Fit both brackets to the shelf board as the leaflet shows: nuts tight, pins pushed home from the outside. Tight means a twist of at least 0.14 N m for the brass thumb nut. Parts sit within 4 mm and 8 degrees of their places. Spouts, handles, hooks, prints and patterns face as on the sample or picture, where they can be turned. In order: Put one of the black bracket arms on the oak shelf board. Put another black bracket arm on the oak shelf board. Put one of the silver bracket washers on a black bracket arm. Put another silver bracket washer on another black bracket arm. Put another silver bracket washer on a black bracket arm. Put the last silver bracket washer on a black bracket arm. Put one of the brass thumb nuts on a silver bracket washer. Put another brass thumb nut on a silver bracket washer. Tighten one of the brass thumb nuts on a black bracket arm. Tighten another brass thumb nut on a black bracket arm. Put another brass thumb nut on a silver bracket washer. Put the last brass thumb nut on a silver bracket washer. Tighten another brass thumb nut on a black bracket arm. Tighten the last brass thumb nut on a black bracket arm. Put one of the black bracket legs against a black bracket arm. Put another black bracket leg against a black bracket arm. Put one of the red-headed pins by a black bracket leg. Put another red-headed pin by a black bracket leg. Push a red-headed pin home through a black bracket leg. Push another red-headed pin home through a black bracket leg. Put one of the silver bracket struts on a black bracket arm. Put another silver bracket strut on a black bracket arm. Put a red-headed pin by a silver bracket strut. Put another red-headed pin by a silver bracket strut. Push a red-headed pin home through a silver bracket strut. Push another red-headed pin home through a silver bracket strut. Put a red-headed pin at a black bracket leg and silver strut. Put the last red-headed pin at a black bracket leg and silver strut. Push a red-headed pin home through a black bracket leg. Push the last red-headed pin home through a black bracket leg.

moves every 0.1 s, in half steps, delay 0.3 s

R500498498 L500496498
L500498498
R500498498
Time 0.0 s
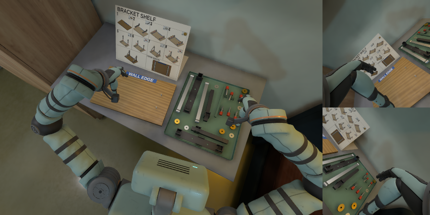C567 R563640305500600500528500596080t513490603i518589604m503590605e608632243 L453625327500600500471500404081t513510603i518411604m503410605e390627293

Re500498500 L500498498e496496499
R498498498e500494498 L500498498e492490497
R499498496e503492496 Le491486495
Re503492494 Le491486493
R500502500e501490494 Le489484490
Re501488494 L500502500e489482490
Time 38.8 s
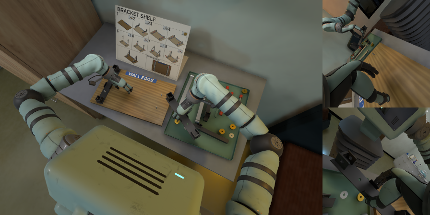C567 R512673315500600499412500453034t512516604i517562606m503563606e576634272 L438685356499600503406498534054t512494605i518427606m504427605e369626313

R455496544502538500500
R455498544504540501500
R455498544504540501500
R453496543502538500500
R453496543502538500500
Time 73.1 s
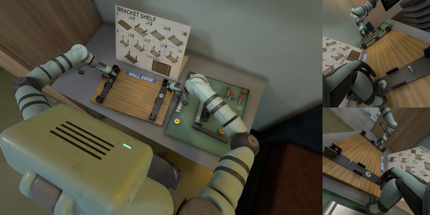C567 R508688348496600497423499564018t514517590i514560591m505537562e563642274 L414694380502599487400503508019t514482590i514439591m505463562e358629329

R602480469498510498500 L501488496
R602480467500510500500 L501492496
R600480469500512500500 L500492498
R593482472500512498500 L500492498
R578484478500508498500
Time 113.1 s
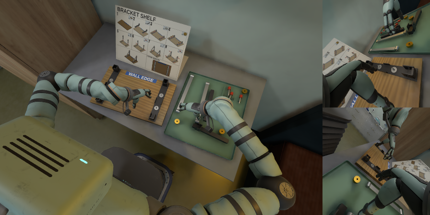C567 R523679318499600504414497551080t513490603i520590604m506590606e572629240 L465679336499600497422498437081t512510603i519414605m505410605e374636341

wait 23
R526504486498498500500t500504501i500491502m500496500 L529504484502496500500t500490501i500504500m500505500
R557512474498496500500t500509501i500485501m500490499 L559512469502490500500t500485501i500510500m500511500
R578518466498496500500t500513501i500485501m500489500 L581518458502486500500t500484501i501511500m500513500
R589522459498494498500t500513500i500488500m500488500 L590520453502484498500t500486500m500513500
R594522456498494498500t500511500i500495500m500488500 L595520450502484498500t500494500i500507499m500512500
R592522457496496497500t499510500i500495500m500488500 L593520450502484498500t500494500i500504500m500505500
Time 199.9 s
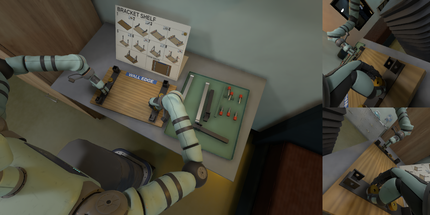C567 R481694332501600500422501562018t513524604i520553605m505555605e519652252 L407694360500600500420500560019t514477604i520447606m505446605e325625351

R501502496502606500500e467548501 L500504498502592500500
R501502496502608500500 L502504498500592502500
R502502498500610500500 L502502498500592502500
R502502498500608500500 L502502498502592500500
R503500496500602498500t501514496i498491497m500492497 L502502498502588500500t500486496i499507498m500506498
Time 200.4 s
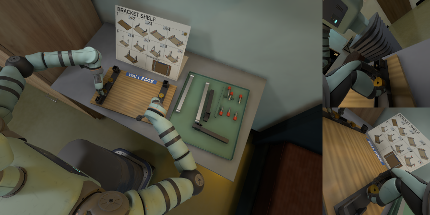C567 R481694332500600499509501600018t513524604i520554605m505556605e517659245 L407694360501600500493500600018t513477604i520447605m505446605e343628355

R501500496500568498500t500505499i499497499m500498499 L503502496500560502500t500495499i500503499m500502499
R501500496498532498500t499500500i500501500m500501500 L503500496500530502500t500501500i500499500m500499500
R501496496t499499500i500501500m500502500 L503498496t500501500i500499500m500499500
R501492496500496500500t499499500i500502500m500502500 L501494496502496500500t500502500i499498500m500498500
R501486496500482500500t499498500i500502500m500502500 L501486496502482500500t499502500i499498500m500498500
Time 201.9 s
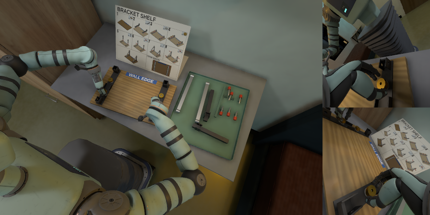C567 R481691332501600499480502598032t513517604i520562606m505562605e518657245 L407692360499600501453499588032t513483604i520438605m505439605e338626354

R498498500500400502500e485488556 L498498500500398498500
R498496500500408502500 L498496498500406498500
R498496498500418500500 L499496494500418498500
R498496498500418500500 L501498492498418498500e478536486
R498496498500408500500 L501498496500408500500e482570485
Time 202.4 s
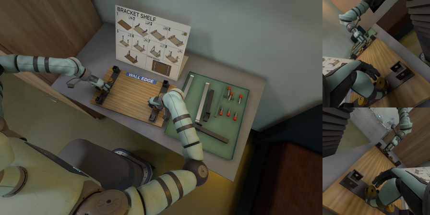C567 R481691332500600499409501542032t513517604i520562606m506562605e519651253 L407692360498600501401498512032t513483604i520438605m505439605e321619349

R498496498500402500500 L500496502502398500500
R498498498500400500500 L500494502502394498500m501500500
R500502498500412498500t500505500i500494500m500495500 L500500500502406498500t500495500i500506500m501505500
R500512498500436498500 L502512500504434501500
R500516498500462498500t500505500i500494500m500495500 L500516498504462501500i500506500m500505500
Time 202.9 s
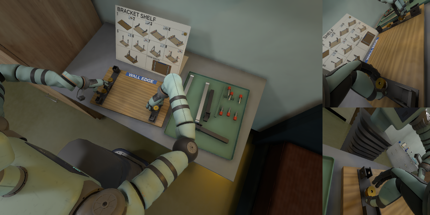C567 R481691332500600500409500459032t513517604i520562606m506562605e512645271 L407692360499600499426498433032t513483604i520438605m505439605e317626347

R498508498500484498500t500504500i500494500m500495500 L500508498502482500500t499496500i500506500m500505500
R499500496t500499500i500498500m500497500 Li500502500m500501500
Rt500506499i500496499m499497499 L498500498500500502500t500497499i500502499m500502499
Rt501515496i499493497m499495497 L498500498t501490497i499505498m499505497
Rt502522493i499491496m499492496 Lt502483495i498509497m499509496
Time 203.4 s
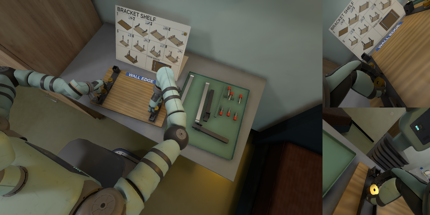C567 R481694332500600500434500425022t513521605i520555606m506556606e503642281 L407694360501600500462500408022t513479605i520445606m506444606e324636348

R500498498500506500500 L498498498500506500500t502481494i498510497m499510496
R498498498500516500500t501518495i499491498 L498498498500516500500i499510497
R498498498500538500500t500513496i499493498m500494498 L498500498500540500500i499510497
R498498498500572500500t501514496m500493498 L498500498500574500500m500509497
R498498498500596500500t501517495i498491498m500492498 L499500496500598502500
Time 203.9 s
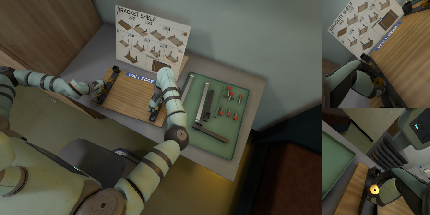C567 R481694332500600500431500427019t513523604i520554605m505555605e504642281 L407694360500600500458500409019t514477604i520446605m505445605e324636348

R500498498500602500500t501515496i498493498m500493498 L499500496500604500500e483436503
R500498498502598500500t501518494i498491497m500492497 L499500496498600500500
R500498498502588500500t502520494i498490497m500491497 L498500500498590500500
R500498498502578502500 L500500502500578498500
R502498498500582502500e515522442 L500500502500582500500e519524507
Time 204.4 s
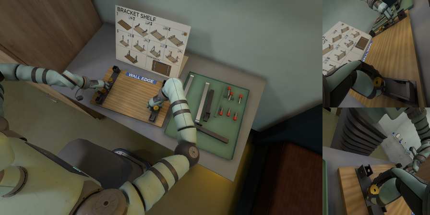C567 R481694332501600499400501494019t513522604i520554605m505555605e513647267 L407694360499600500407499464018t513476604i520446605m505444605e317625347

R502498498500594500500 L500500500498596500500
R500500498500602498500 L500498498498606500500
R500500498500604500500e502520460 L500498498498608500500t499483494i498510497
R502500498502606500500 L500498498498608500500
R502500498500606500500 L500498498500610500500
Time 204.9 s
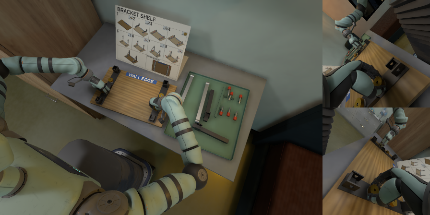C567 R481694332501600499429501570019t513524604i520554606m505556605e519653250 L407694360499600501411499545018t515476604i520446605m505445605e322623350

R500500498500606500500e459548514 L502498498500610500500
R503500496500606498500 L502498498500608500500
R503498496500606498500 L502498498502608500500
R502498498498606498500 L503498496502610502500
R501498496498586498500t500510497i499494498m500495498 L503498496502588502500t500491498i499505499m500505499
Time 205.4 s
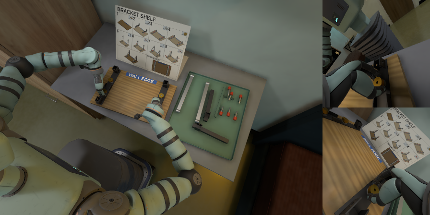C567 R481694332499600499520501598019t513523604i520554606m506556605e515661245 L407694360501600500492500600019t514477604i520446605m505445605e343629355

R501498496500548498500t499500500i500501500m500501500 L503498496500550502500t500499500i500499500m500499500
R501496496500518498500t499499500i500501500m500501500 L501496496t500501500i500499500
R501494496498502498500t499499500i500502500m500502500 L501492496502502500500t500501500i500498500m500498500
R501488496498488500500t500499500i500502500m500502500 L503486496502490500500t499502500i500498500m500498500
R501482496500476500500t500498500i500502500m500503500 L500482498500478500500t499502500i500497500m500497500e495484503
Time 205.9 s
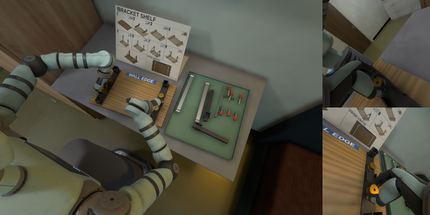C567 R481694332499600500579501561021t514522605i520556606m506556606e495675255 L407694360500600499560500580021t514478604i520445605m505444605e358629355

R500482498502454500500t499495500i500506500m500505500 L498484498500454500500t499504500i500494500m500496500
R498490500500424500500t499496500i500504500 L500490498500424500500
R498496498500406500500t499498500m500502500 L500496498500404500500i500497500
R500496498500400502500 L498498498500398500500
R500494498500398502500 L498496498500398498500
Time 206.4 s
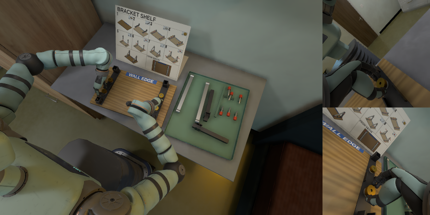C567 R481691332500600500561500579030t513518605i520560606m506561606e501672253 L407692360500600500537500593029t514481604i520440605m505440605e355626356

R500496498500398502500 L498496498500396498500
R500496498502398502500 L498498500500396498500e420488482
R500496500502398502500e512472516 L498498500500398498500
R500496500502398502500 L498498498500398498500
R500496500500398502500 L498498498500396498500
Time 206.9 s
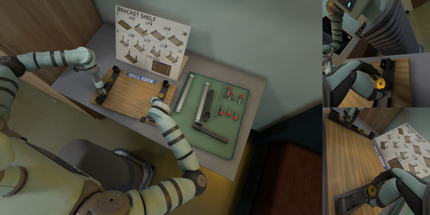C567 R481692332501600498481502598032t513517605i520562606m506562606e519657245 L407691360499600501453499588032t513483604i520438605m505439605e335627354

R500496500500404500500 L498498500500402498500t499500500
R498496500502414500500 L499498496500412498500
R500496498500420500500 L499496492498420498500e481510489
R500496498500414500500 L501496494498414498500e480554485
R498496498500404500500 L500498500502402500500
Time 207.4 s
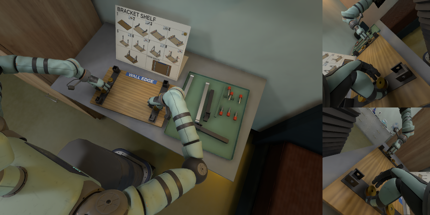C567 R481691332501600500406501535032t513517605i520562606m506562606e519650254 L407692360498600501400498504032t513483604i520438605m505439605e320618349

R498496498500400500500 L500496502502396498500
R500498498500402498500t500503500i500496500m500497500 L502496502502398498500t500498500i500503500m500502500
R500508498498424498500t500506500i500493500m500494500 L502506500502420500500t500496500i500506500m500505500
R500516498498450498500t500506500 L500514498502446500500t500496500
R498512498500474498500t500505500i500493500m500494500 L500512498502472500500t500496500i500506500m500505500
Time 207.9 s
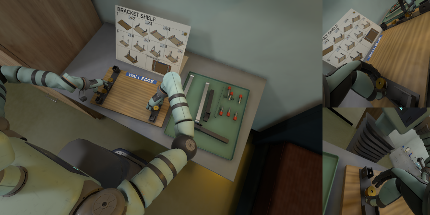C567 R481691332499600501413500450032t513517605i520562606m506562606e510644273 L407692360500600499433499426032t512483604i520438605m505439605e317628346

Rt500501500i500497500m500499500 Lt500497500i499506500m500505500
Rt500507498i499495498m500497498 Lt500499500i499502500m500501500
Rt501516495i498492497m499494497 Lt501492498i499505498m500504498
Rt502522493i498489496m499491496 Lt502484496i499508497m500507497
R501498496500510500500t502520493 L499500496500510502500t502481494i499510496m500509496
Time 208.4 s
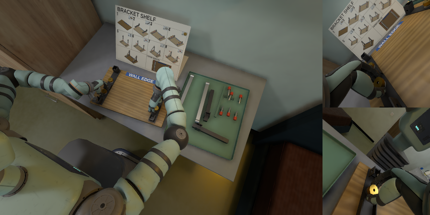C567 R481694332500600500434500425022t513521605i520555606m506556606e503642281 L407694360501600500462500408022t512479604i520445606m505444606e324637347

R501498496500526500500 L499500496500526502500t502481494i498511497m500509497
R499500496500556500500 L501500496500558500500m500510496
R499498496500588500500t503520494 L499500496500588500500
R501498496500600500500e540538427 L499500496500602500500m500510497
R500498498502602500500 L499500496498604500500e497430510
